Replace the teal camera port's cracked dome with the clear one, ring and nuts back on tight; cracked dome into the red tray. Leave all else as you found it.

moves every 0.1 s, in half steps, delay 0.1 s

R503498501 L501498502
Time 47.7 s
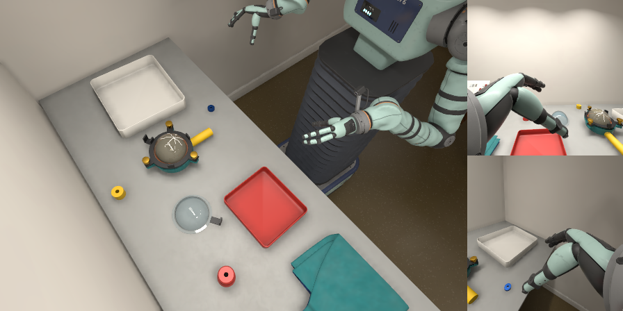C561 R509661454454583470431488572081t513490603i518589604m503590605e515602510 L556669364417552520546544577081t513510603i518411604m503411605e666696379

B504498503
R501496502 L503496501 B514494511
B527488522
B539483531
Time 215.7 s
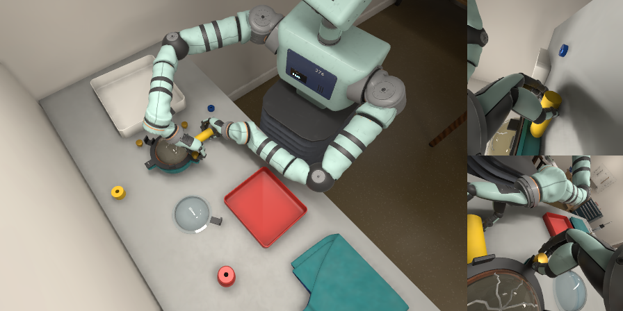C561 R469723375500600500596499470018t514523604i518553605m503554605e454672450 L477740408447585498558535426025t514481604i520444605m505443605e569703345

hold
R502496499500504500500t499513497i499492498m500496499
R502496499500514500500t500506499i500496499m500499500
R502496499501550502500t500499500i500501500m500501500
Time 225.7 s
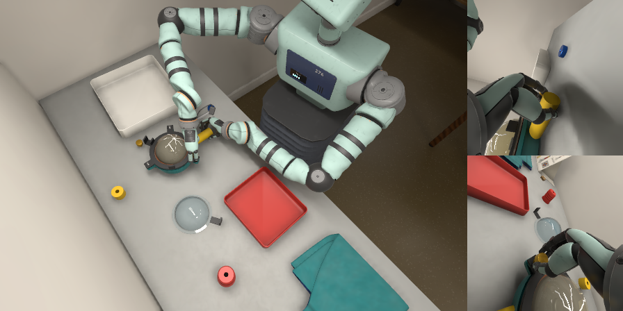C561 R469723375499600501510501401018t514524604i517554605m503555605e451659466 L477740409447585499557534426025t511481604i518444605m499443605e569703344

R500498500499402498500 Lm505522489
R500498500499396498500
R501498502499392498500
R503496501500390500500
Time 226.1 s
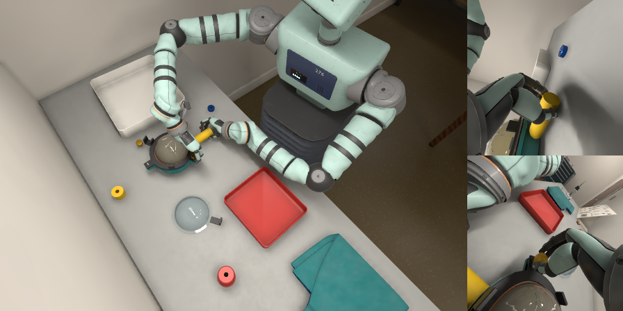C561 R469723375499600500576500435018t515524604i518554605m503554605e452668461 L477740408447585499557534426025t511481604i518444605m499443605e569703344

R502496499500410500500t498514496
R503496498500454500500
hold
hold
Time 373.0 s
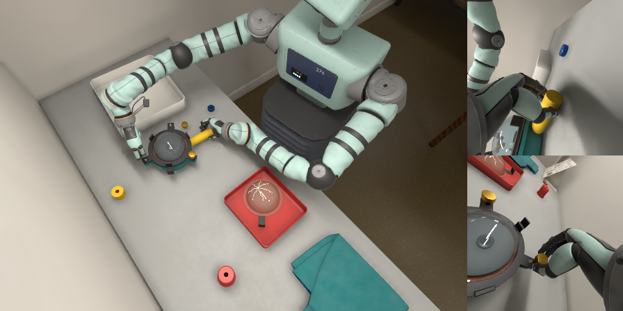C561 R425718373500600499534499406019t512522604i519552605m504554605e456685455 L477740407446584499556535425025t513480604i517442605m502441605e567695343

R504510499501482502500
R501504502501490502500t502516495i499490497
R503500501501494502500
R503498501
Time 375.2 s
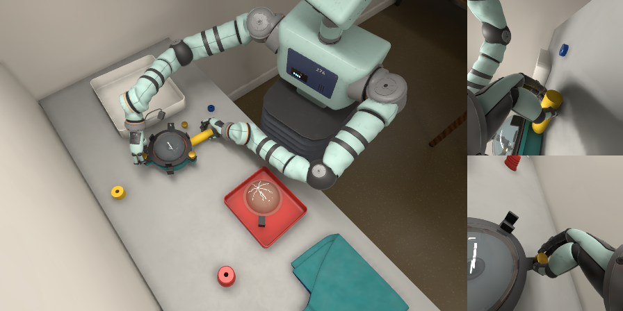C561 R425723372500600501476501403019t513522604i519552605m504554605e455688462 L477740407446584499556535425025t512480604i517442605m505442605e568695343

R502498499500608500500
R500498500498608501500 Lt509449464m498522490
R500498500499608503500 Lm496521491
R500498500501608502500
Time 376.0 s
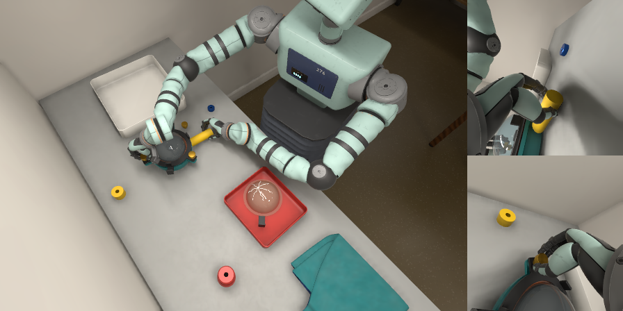C561 R424723372501600499404501527019t512522604i519552605m504554605e462687439 L477740407446584499557535426025t512480604i518442605m509441605e568695343

R503498501501504502500t505516495
hold
Rt504512497i499493498m500496499
R506498501500498500500t501504499i499497499m500499499
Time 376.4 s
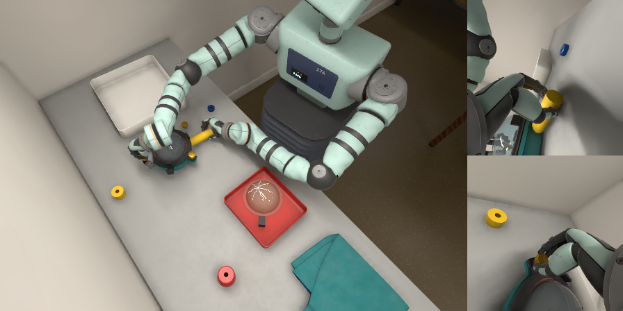C561 R424723372500600500407500536018t512522604i519552605m504554605e464687436 L477740407446584499557535426025t512480604i518442605m509442605e568695343

R507498503500488500500t499499500i500501500m500501500 Lt510449463m496522490
R506498501500452500500t499498500i500501500m500501500
R506498501500416500500t499498500i500501500m500502500
R507496503500400500500t500497500i500501500m500502500
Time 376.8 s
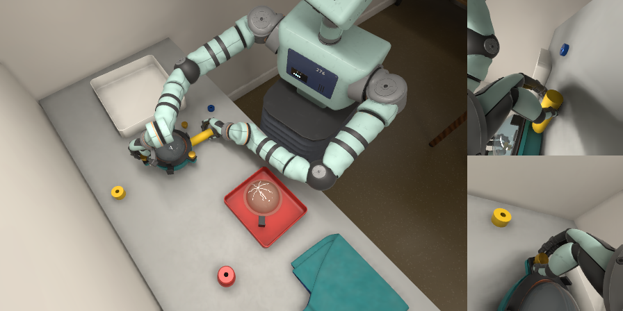C561 R424723372500600500402500520022t512521604i519554606m504556605e461688441 L477740407446584499557535426025t513480604i518442605m509441605e568695343

R507494503499398498500t500495500i500506499m500506500
R504496502499396498500t501497500i500508499
R503496501499398498500i499508499
R501496502497398499500i499503500m500501500
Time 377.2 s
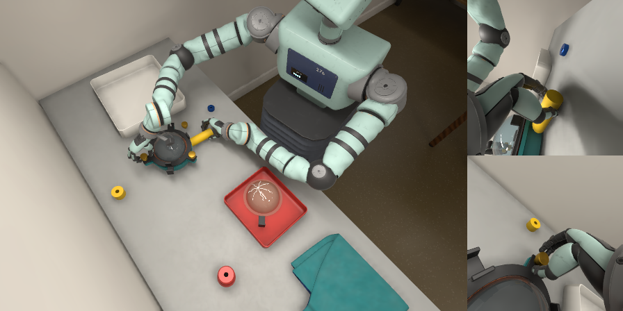C561 R425724372500600501415501447031t512517604i519559605m504561605e456688458 L477740407446584499557535426025t513480604i518442605m509442605e568695343

R501494502497396499500
R501494502497398499500
R501494502497398499500i500499500
R501494502499398498500
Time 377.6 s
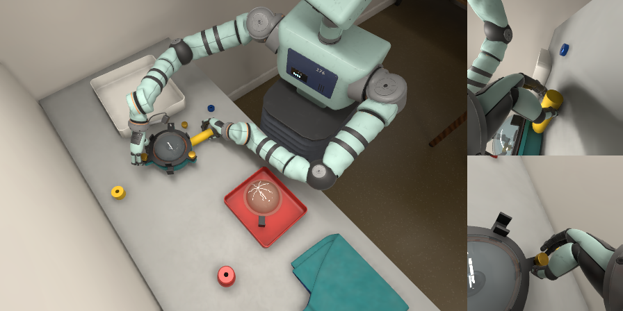C561 R425724372500600501477501403033t512517604i518563605m504562605e455688463 L477740407446584499557535426025t513480604i518442605m509442605e568695343

R503494501499406498500 Lt511449463m496523490
R506496501498440501500
R506496501498478501500
hold
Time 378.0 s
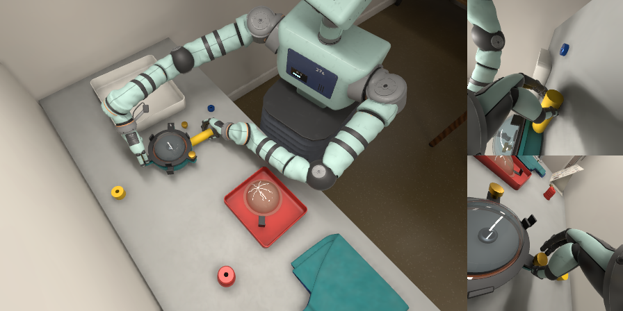C561 R425723372501600499540499408033t512517604i518562605m504562605e457686450 L477740407446584499557535425025t514480604i519442605m509442605e568695343

hold
R504496502t500502500i500498500m500498500
R502496503t500504500i500496500m500495500
Ri500496500
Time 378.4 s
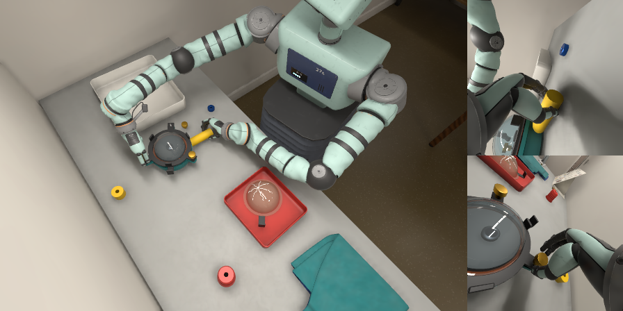C561 R425723373501600499541499409031t513517604i518561605m504561605e457686450 L477740407446584499557535425025t514480604i518442605m509442605e568695343

Rt500504500i500496500m500495500
Rt500503500i500496500m500495500 Lm495524489
Rt500503500i500496500m500495500
Rt500503500i500495500m500501500
R504496502501508502500i500499499m500499499
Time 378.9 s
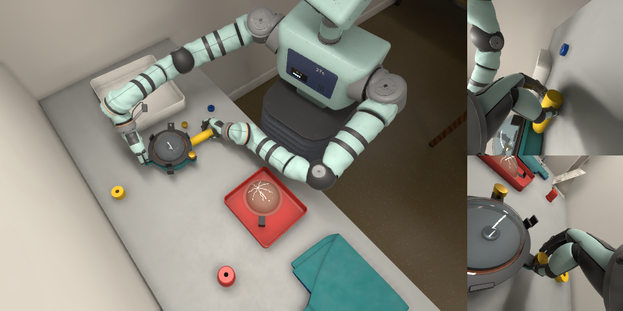C561 R425723373501600499541499409022t513521604i518556605m504555606e457686450 L477740407446584499557535425025t514480604i518442605m509442605e568695343

R504496502503546501500t501509498i500496499m500497499
R503498501502586499500t501511497i499494498m500496498
R503496501498602501500t501512497i499493498m500495499
R503496501498606501500t501512496i499492497m500495498 Lt511448462i498539477
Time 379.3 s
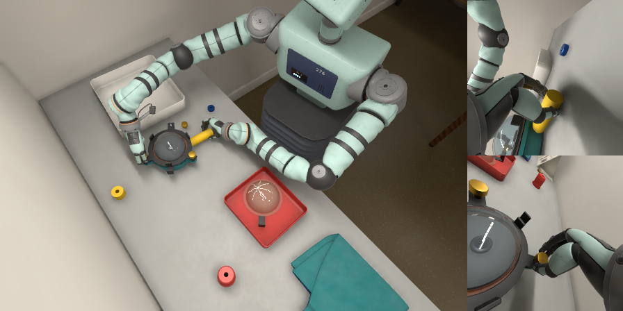C561 R425723373500600501508501400020t513523604i518555605m503555605e456688459 L477740407446584499557535425025t514480604i518442605m509442605e568695343

R504498499498606501500t502514496i499491497
R503496498500606500500
R502496499500606500500t502513496
R500496500500606500500
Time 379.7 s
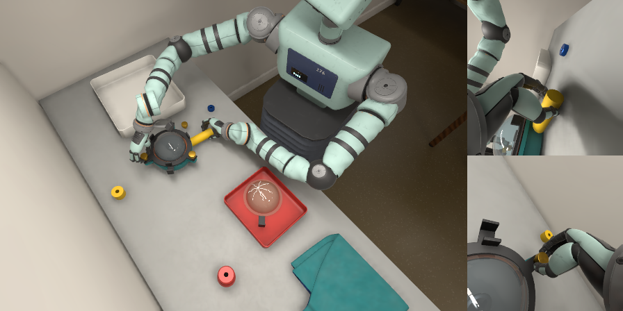C561 R425723372501600500434501425019t512524604i517555605m503555605e454686463 L477740407446584499556535425025t515480604i519442605m509442605e567695343

R500496500501608502500 Lm495525488
R500496500501608502500
R500496500501608502500
R503496501503600501500 Lm498524489
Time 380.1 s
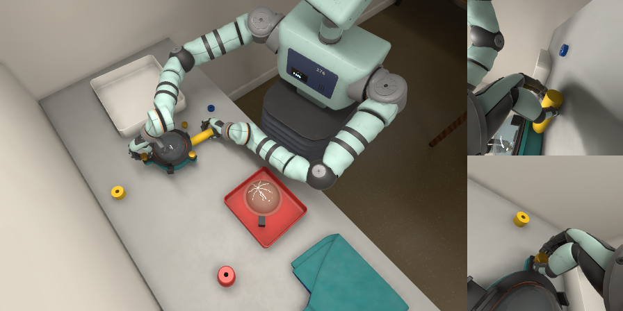C561 R425723372501600499400501496019t513523604i517555605m503555605e458686449 L477740407446584499556535425025t514480604i519442605m506442605e567695343

R503496501504562502500
hold
Lm496525488
hold
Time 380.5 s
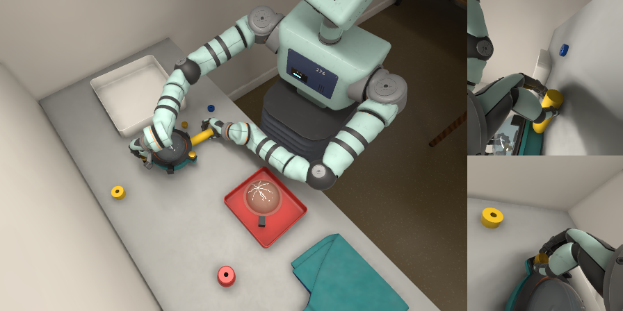C561 R424724372500600499409500542019t512523604i517554604m503555605e463685436 L477740407446584499556535425025t515480604i519442605m509442605e567695343

Rt502511497i500494498m500497499
R504496502500498500500t500504500i500498500m500499500 Lm499523490
R504496502500488500500t500499500i500501500m500501500
R504496502500452500500t500499500i500501500m500501500
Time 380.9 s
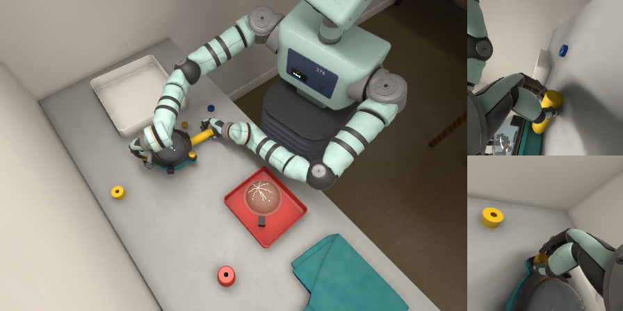C561 R425723372500600500409500542020t512523604i518555605m503555605e463685436 L478740407446584499556535425025t513480604i518442605m503442605e567695343

R504496502500414500500t499498500i500502500m500502500 Lm503522491
R504496502500398500500t499498500i500502500m500503500
R504498502500394500500t499497500i500503500m500504500
R504498499499392498500
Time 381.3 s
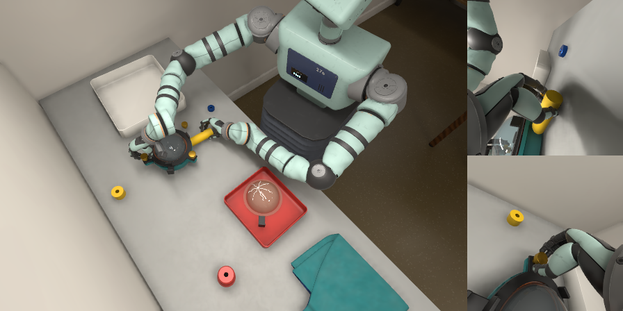C561 R425723372500600500401500489025t512520604i518557605m503557605e458687450 L477740408446584499556534424025t513480604i518442605m500442605e567694343

R504496499499394498500
R503494501497394499500t501499500i500501500m500502500
R502496503497394499500t501499500i500502500
R501496502499394498500
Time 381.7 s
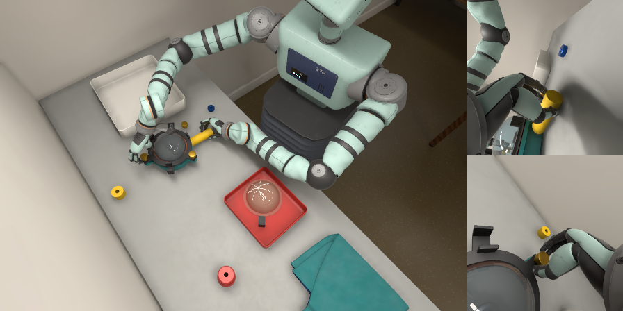C561 R425724372500600501431501427029t511518604i518559605m503560605e455687463 L477740408446584499556534424025t513480604i518442605m500442605e567694343

R500494500499394498500
R502494499497394499500
R503496501497402499500
R506496501497438499500
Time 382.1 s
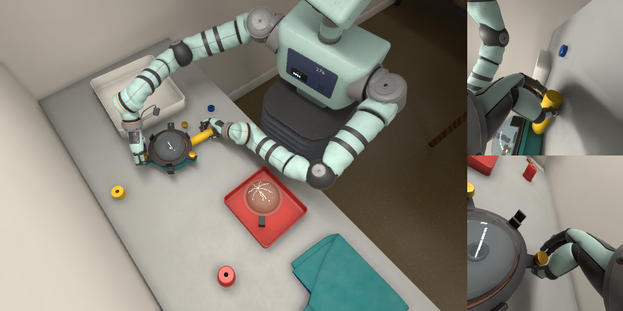C561 R425723373500600500515500401031t512517604i518561605m503561605e456687458 L477740408446584499556534424025t513480604i518442605m500442605e567694343

hold
R504496502501498502500
Lt510449463m505523490
Rt500503500i500498500m501498500
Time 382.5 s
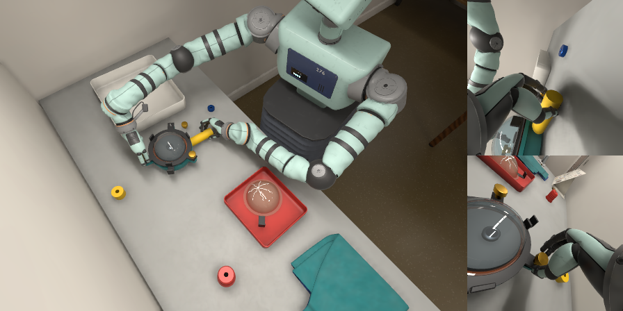C561 R425723373501600499541499409031t512517604i518561605m503561605e457685451 L477740407446584499556535424025t514480604i518442605m500442605e567694343

Rt500505500i500496500m501495500
Lm496523489
R504496502t500504500i500496500m500495500
Rt500499500i500496500m500495500
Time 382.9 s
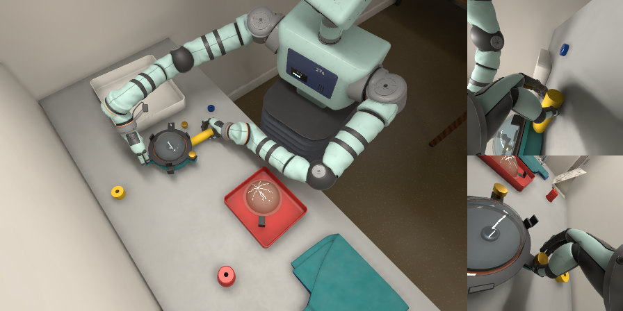C561 R425723373500600500541499409025t512521604i518558605m504558605e457685451 L477739407446584499556535425025t515480604i519442605m509442605e567695343

Rm499500500
Ri500498500m500501500
Rt501507499i500498499m500498499
R504496502500508500500t501513497i500495498m500496498
R503496501500544500500t501510498i500496499m500496499
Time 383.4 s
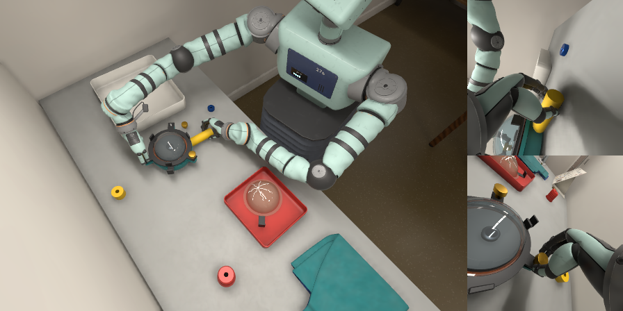C561 R425723373500600500541499409023t512521604i518555605m503556605e457686451 L477739407446584499557535425025t515480604i519442605m508442605e568695343

R503496501502584499500t501509498i500495499m500496499
R503496501500602500500t501511498i500494499
R504498499498606501500t501512497i499492498m500495498
R504498499500606500500t502513496i499491497m500494498 L503500501
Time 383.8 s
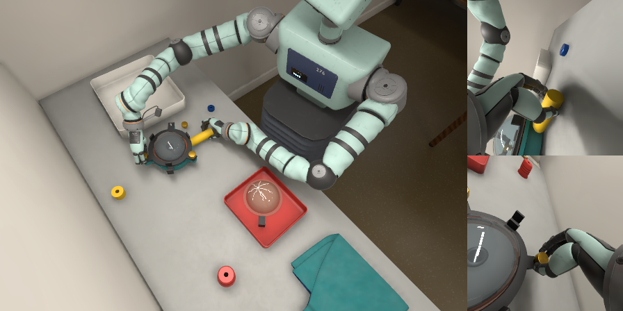C561 R425723373500600501499501400020t512523604i518555605m503556605e455686463 L477739407446584499557535425025t515480604i519442605m508442605e568695343

R503498498500606500500t502514496
R503496498498608501500
R502496499500608500500t503513496 Lt509448462m496524489
R502496499501608502500
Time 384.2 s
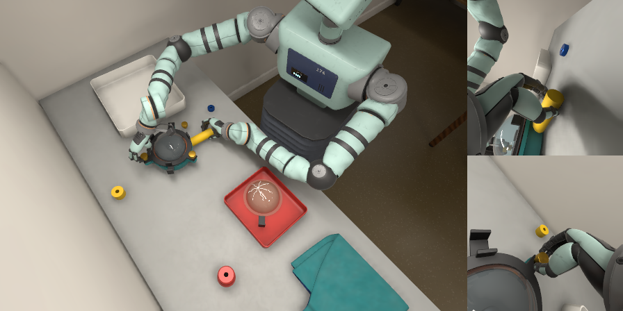C561 R425724373501600500427501431019t512524604i518555605m503556605e454684461 L477739407446584499557535425025t515480604i519442605m508442605e568695343

R502496499501606502500
R503496501503606501500
R503496501503600501500
R504496499504562502500
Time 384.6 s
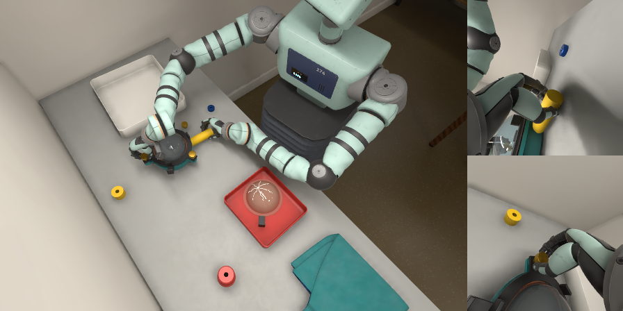C561 R425724372501600499401502516019t513524604i518555605m503555605e459684444 L477740407446584499556535425025t514480604i519442605m505442605e567695343

R506496501504522502500
R504496502501504502500t501511497i499492498m501496498
Rt501513496m501495498
Rt500510497i500493498m501496498
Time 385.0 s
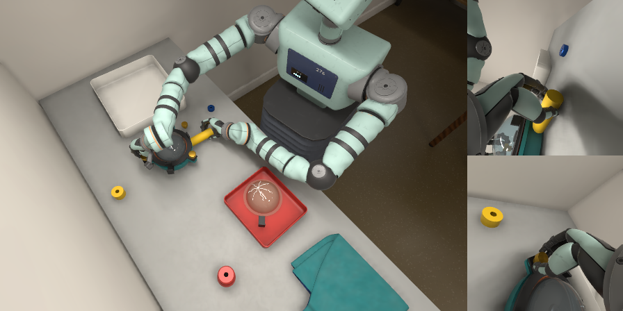C561 R425724372500600500409500542019t513523604i518555605m503555605e463683436 L477740407446584499556535425025t514480604i519442605m505442605e567695343

R504496502500496500500t500504499i500497499m500498499
R503496501500486500500t500499500i500501500m499500500
R503496501500452500500t500499500m499501500
R506496501500416500500t500498500i500502500m500502500
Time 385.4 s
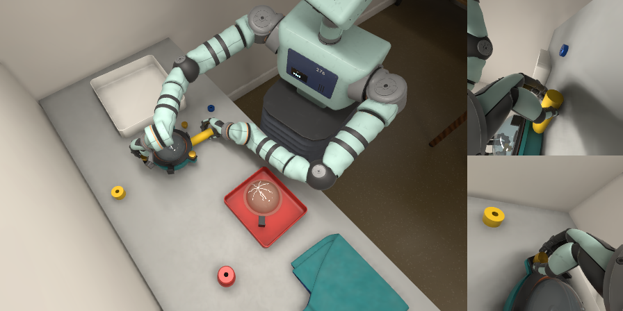C561 R425724372500600500408500538021t513522604i518556605m503555605e462684437 L477740407446584499556535425025t514480604i519442605m505442605e567695343

R504496502500398500500t500498500i500502500m500503500
R504496502500394500500t500496500i500504500m500504500
R504496502499394498500e479496575
R503496501499394498500i500502500m500503500
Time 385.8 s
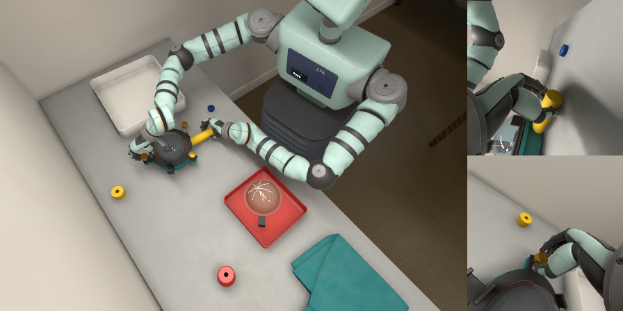C561 R425724373500600501405500469026t513520604i518559605m503559605e456685454 L477740407446584499556535425025t514480604i519442605m505442605e567695343

R503496501497394499500
R503496501497394499500t499499500m501501500
R501496502499394498500i500501500m501501500
R501496502499394498500
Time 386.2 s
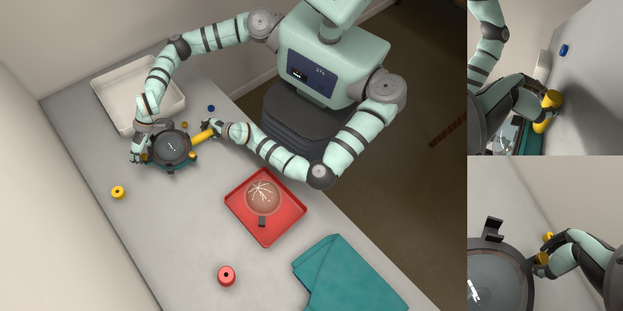C561 R426724373500600501456501410031t513518604i518561605m503561605e454685465 L477740407446584499556535425025t514480604i519442605m505442605e567695343

R502496499499396498500
R502494499497402499500
R504496499497438499500
hold
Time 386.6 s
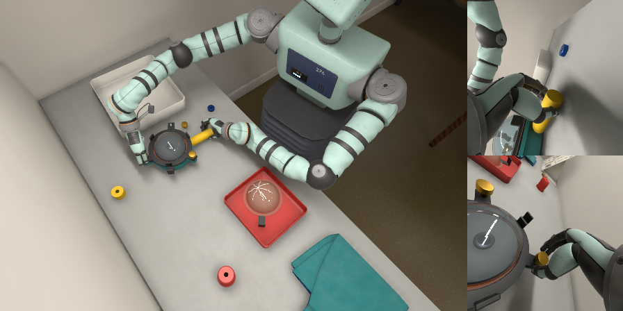C561 R425724373500600500532500405032t512517604i518562605m504562605e456685454 L477740407446584499556535425025t514480604i519442605m505442605e567695343

R504496502500498500500
hold
Rt500502500i500498500m500498500
R503496501t500504500i500496500m500496500
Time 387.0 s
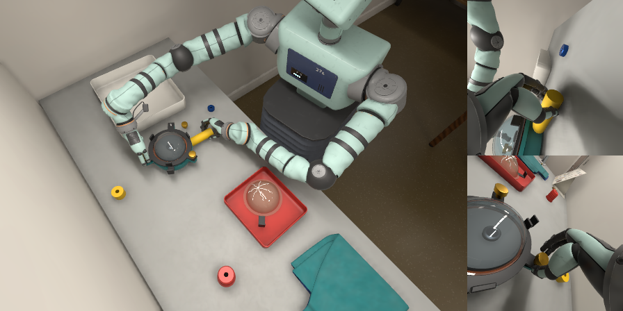C561 R425724373500600499541499409032t512517604i518562605m504562605e456685452 L477740407446584499556535425025t514480604i519442605m505442605e567695343

Rm500496500
Rt500504500i500496500m500496500
Rt500503500i500496500m500496500
Rt500503500m500496500
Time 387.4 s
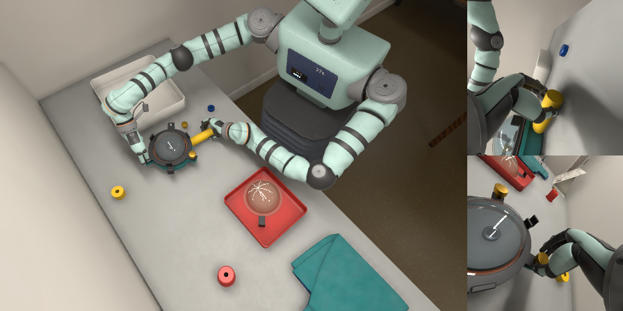C561 R425723373500600499541499409023t513522604i518557605m504558605e456685452 L477740407446584499556535425025t514480604i519442605m505442605e567695343

Rt500501500i500496500m500501500
Rt500503500i500499500m500499500
R503496501500506500500t501509498i500495499m500497499
R503496501503544501500t501511497i500494498
R503498501503586501500
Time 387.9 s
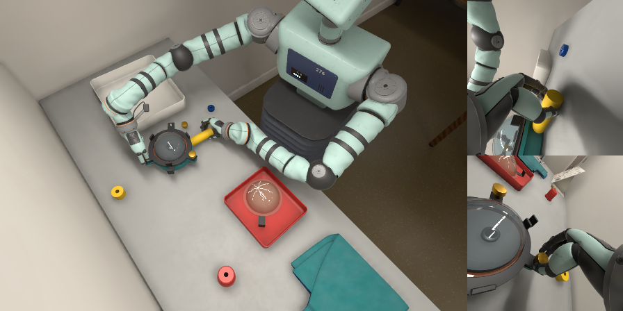C561 R425723373500600500535500406020t513523604i518555605m503556605e456685452 L477740407446584499556535425025t514480604i519442605m505442605e567695343

R503498501500604500500t501512497i499492498m500495499
R503496501497606499500t501513496m500494498
R503498501498606501500t502514496i499490497m500493498
R503498501500606500500t502514496i499489497
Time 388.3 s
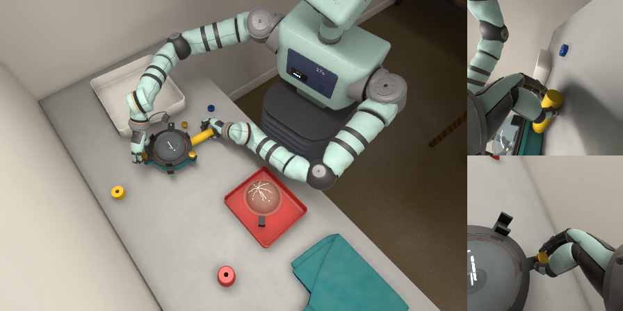C561 R426723373501600501460501408019t512525604i518556605m503557605e454684465 L477740407446584499556535425025t514480604i519442605m505442605e567695343

R502498499500606500500
R500498500501608502500
R501498502501608502500
R501498502501608502500
